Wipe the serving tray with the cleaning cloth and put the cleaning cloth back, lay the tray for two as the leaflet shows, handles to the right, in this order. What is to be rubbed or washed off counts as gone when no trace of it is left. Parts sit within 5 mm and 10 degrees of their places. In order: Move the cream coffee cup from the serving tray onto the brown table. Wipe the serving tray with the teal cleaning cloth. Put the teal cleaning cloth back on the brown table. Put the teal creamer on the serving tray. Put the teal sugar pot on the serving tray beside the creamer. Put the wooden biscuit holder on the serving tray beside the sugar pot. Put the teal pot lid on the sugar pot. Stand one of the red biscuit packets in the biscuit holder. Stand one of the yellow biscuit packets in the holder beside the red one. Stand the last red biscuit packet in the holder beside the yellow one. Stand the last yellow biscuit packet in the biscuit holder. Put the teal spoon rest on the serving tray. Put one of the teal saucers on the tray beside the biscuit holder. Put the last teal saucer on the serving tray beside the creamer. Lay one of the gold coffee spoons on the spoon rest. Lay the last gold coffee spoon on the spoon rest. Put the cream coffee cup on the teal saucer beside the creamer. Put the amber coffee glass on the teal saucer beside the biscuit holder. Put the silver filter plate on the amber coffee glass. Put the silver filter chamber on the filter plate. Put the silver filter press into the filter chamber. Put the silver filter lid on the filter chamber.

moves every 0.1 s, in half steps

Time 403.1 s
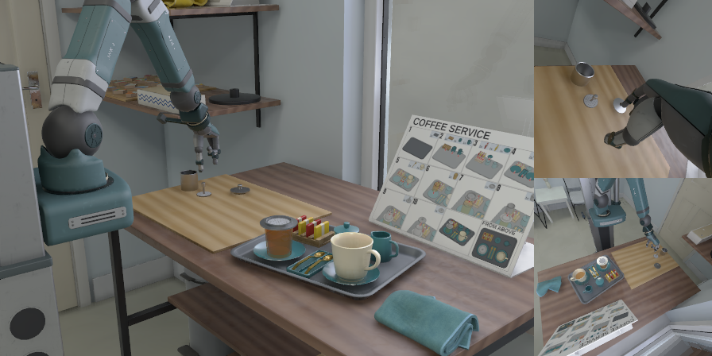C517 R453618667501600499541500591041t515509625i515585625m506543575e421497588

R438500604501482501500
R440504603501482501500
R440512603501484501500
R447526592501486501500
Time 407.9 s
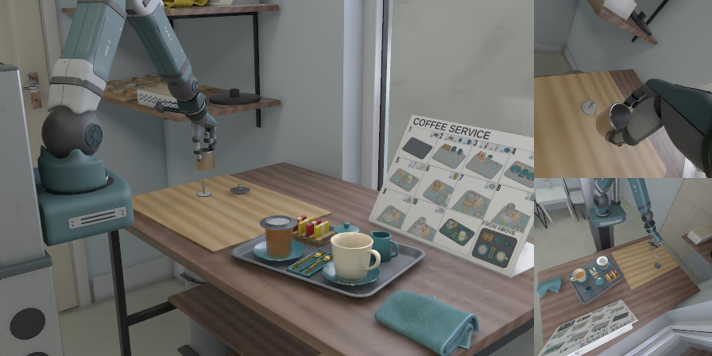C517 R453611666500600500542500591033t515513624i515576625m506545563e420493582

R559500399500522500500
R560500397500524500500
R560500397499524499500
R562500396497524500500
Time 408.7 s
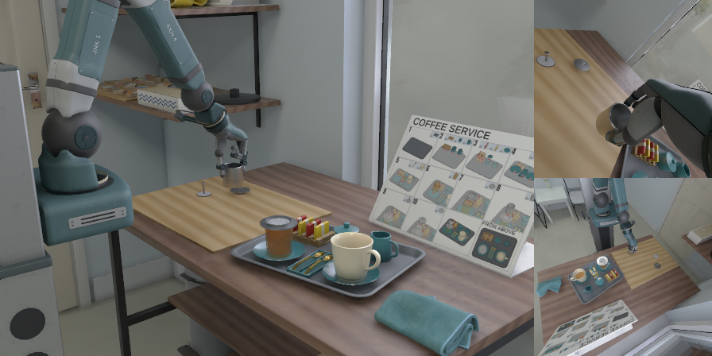C517 R477611622500600501573500568033t515513624i515576625m506545563e421487564

R561500393497530500500
R560500395497530500500
R561500393499532499500
R560500392499532499500
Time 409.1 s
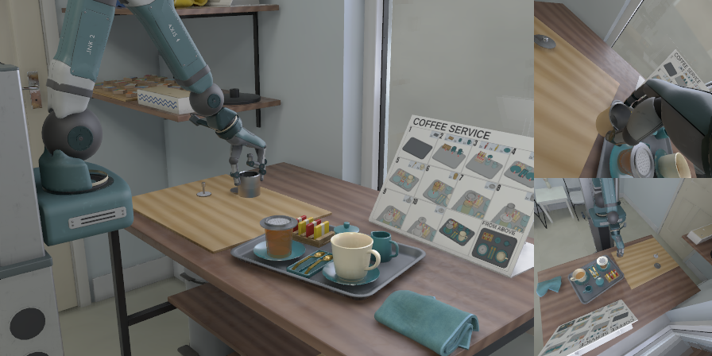C517 R488611602500600501586500551033t515513624i515576625m506545563e422486558

R560500392499532499500
R560500392499532499500
R555500400499530499500
R548500413499524499500
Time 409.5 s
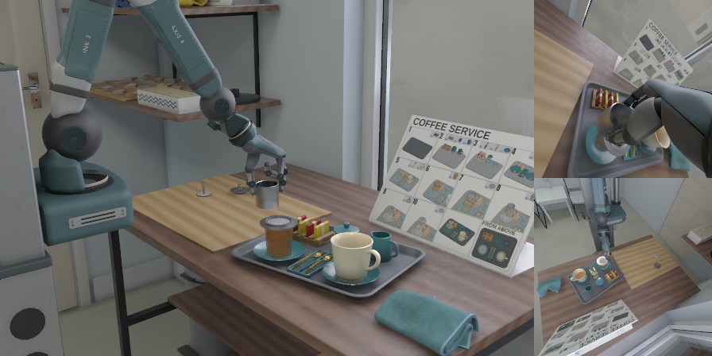C517 R497611584500600501594500533033t515513624i515576625m506545563e424486553

R533500441497516500500
R519502465
R508500483499504499500
R504500490
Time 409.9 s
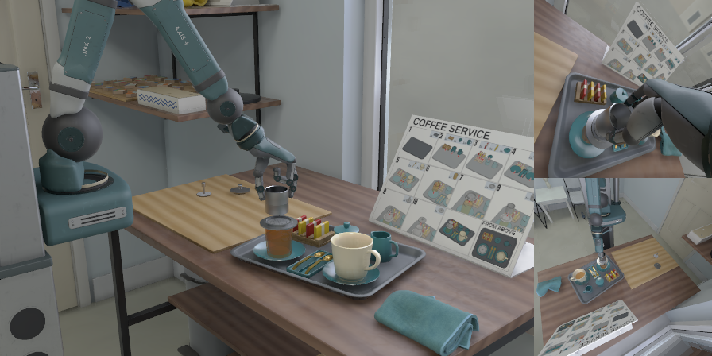C517 R503611574500600500597500524033t515513624i515576625m506545563e426487552

hold
R503500497
hold
hold
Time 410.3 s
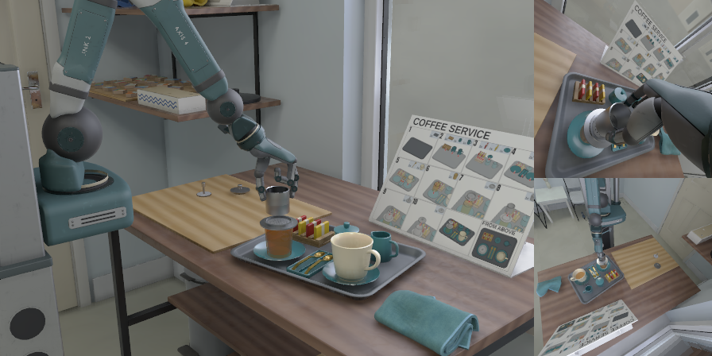C517 R503611574500600500597500523033t515513624i515576625m506545563e426487551

hold
R501512501497496500500
R503524500493492499500
R503530500493492499500
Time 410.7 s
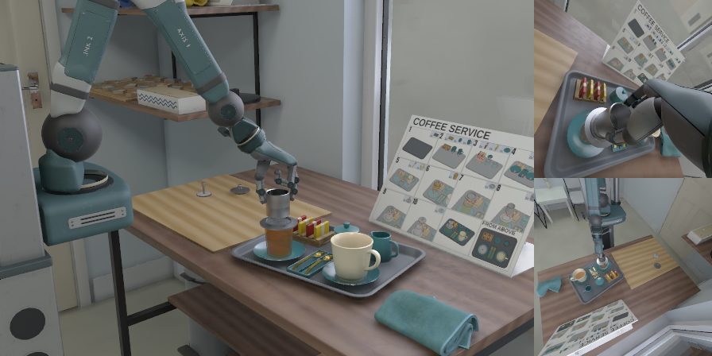C517 R503613574500600499597500525033t515513624i515576625m506545563e429487552

R501526501
R499516501499498499500
hold
R500500500
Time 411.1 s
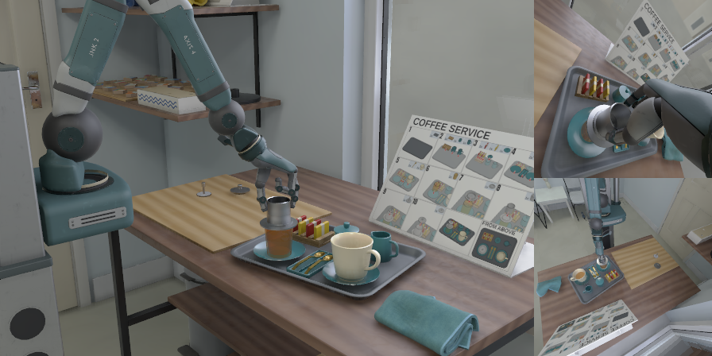C517 R504617574501600496596500528033t515513624i515576625m506545563e432489553

hold
hold
hold
Rt500507499i501494499
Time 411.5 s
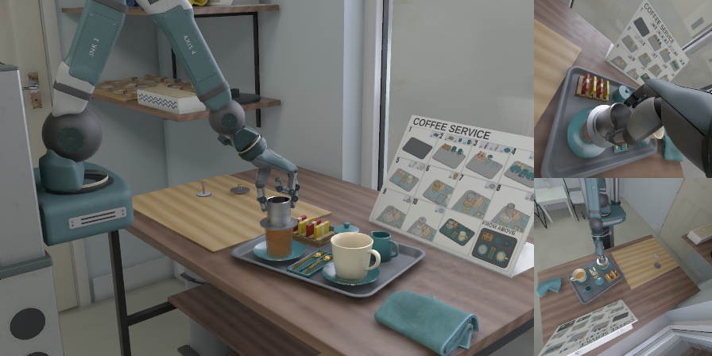C517 R504617574501600496596500528033t515513624i515576625m506545563e432489553

Rt499500500i500499500
Rt500498500i500502500
Rt500496500i500504500
Rt500492500i500510500m500499503
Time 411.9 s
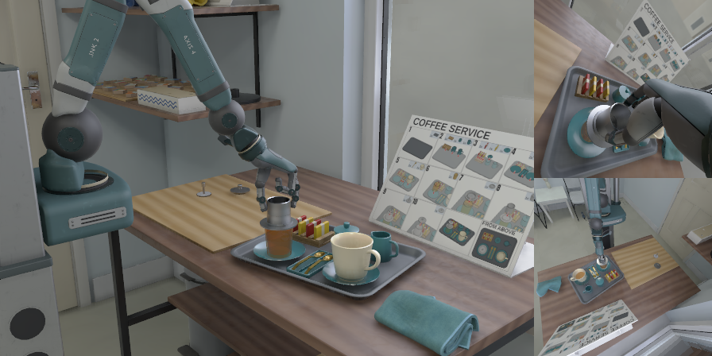C517 R504617574501600496596500528036t515510624i515579625m506545563e432489553

Ri500510500m500499506
Rt500498500i500506500
Rm500500506
R500494500m500500506
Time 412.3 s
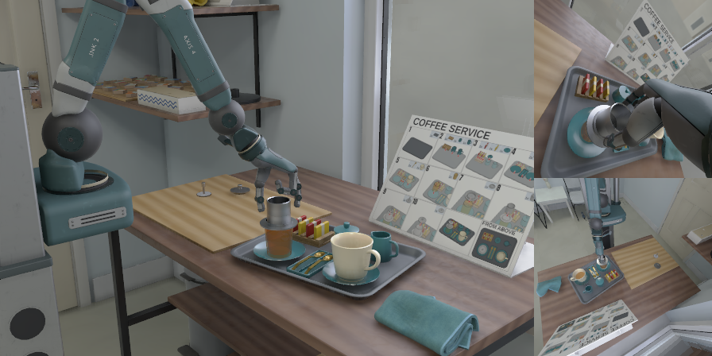C517 R504617574501600496596500528045t515505624i515587625m506543569e432489553

R500482500m500500505
R495470509500498500500
R485462527500492500500
R472466556500484500500t500511500i500489500m500500501
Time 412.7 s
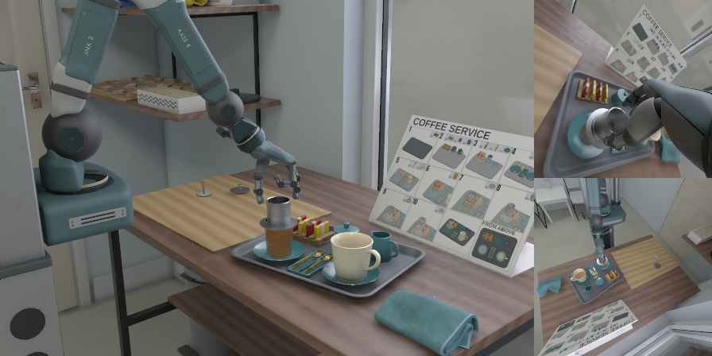C517 R503612576501600497595500530044t515506624i515587625m506543574e427487552

R459476582501476501500
R450486598501472501500t500511500i500489500
R444494607501470501500t500509500i500488500
R443498611501468501500t500509500i500487500
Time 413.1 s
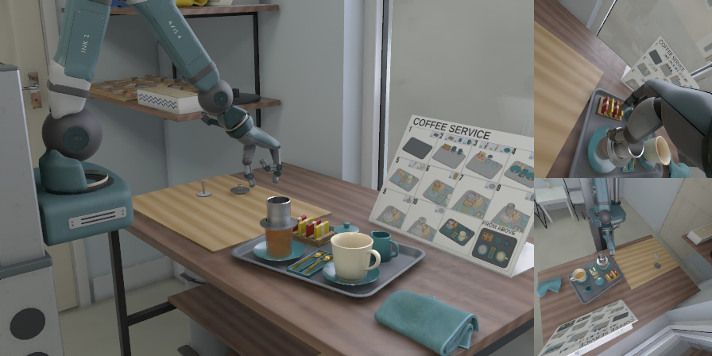C517 R494608594502600497588500548025t515518624i515574626m506543574e421485555

R443500611501468501500t500509500i500494500
R442502612501470501500t500502500i500498500
R440502614503470503500t501503499i501494499m500500499
R440500614503470503500t500504500i500497500m500501500
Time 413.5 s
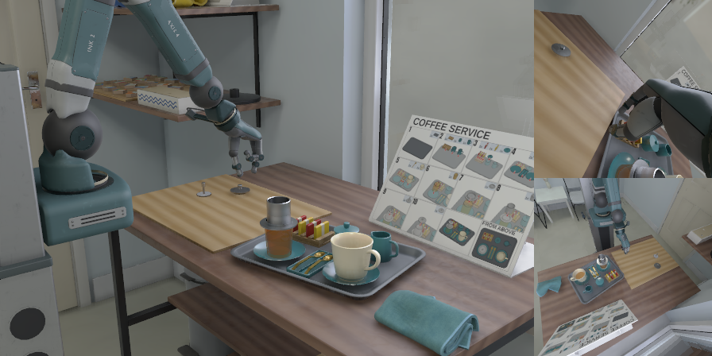C517 R484608612502600498577500564015t515525625i515567626m506543574e420486560

R440500611501472501500t500503499i500496499m500501500
R440502611501472501500t501507499i501494498m500500498
R439502612503474503500t500501500i500499500m500499500
R439500612503476503500t500503499i500497499m500500499
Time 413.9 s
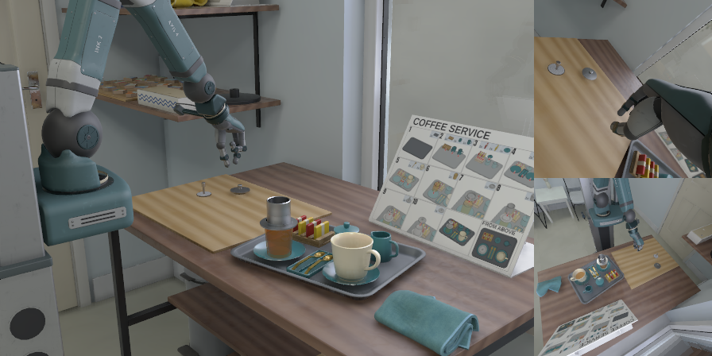C517 R472608637501600498561501579006t516531624i516560624m506544573e421488569

R439500610501476501500t500506499i500494499m500500497
R439500610503476500500t499499501i499503501m500500501
R439502610503478500500m500500502
R440508608501480501500t500496501m500500502
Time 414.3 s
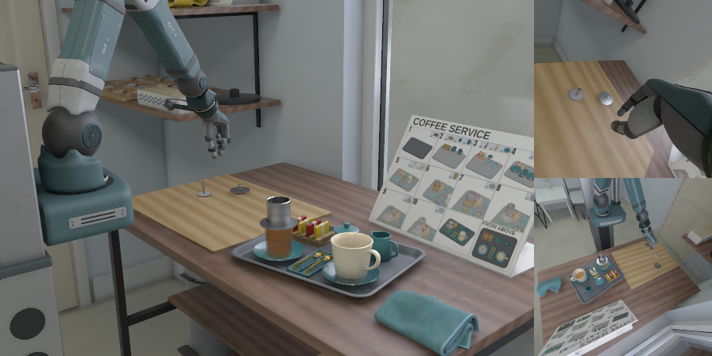C517 R463608656501600499549500587004t515532624i516560625m506543572e420492579

R441518607501482501500m500500501
R447540598501484501500
R453566582501488501500
R465584561501492501500
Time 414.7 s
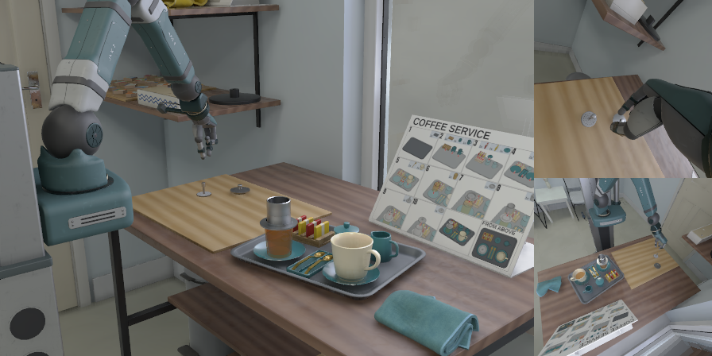C517 R452613676500600499537501593009t515530624i515564626m506543574e421500593

R477590536503496500500
R488574516503498500500
R495544506
R499520501
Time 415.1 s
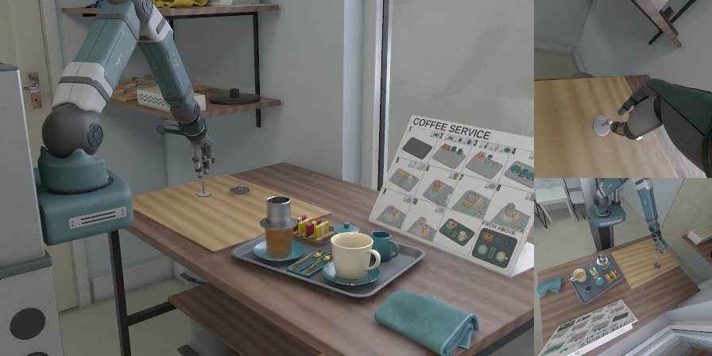C517 R448630683500600500534500594009t515530624i515564626m506543574e423509603

hold
R500504500
hold
hold
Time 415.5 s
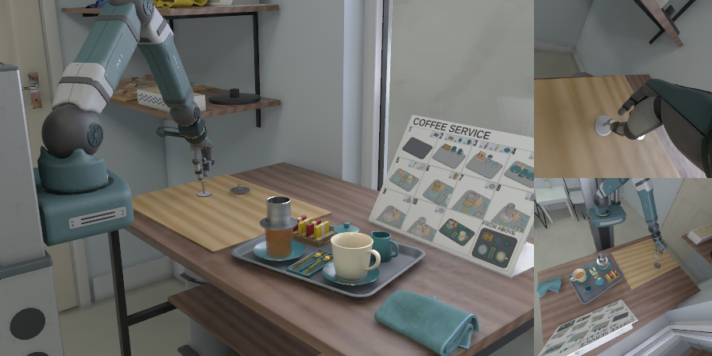C517 R448631683500600500535500594009t515530624i515564626m506543574e423509604

hold
R500514500
R500528503
R500532503
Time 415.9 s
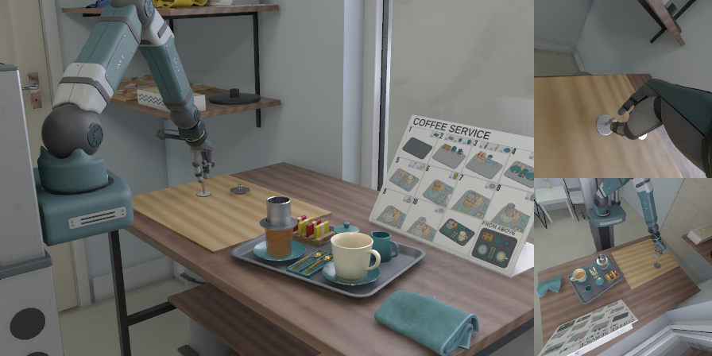C517 R448634684500600500535500594009t515530624i515564626m506543574e424511605

R500524500
hold
hold
R500500500
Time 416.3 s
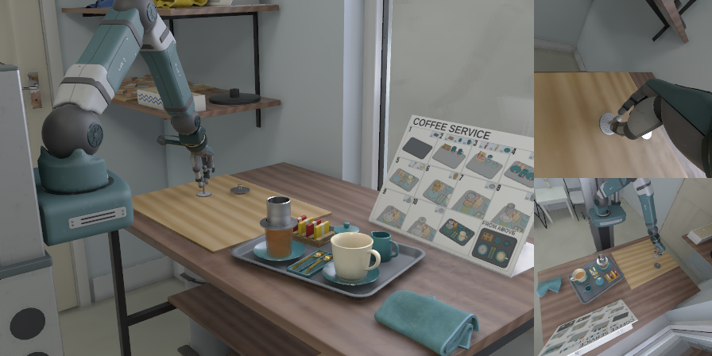C517 R448637684500600500535500594009t515530624i515564626m506543574e424513607

Rt500505500i501494500
hold
Ri501494500
Rt500504500i501494500
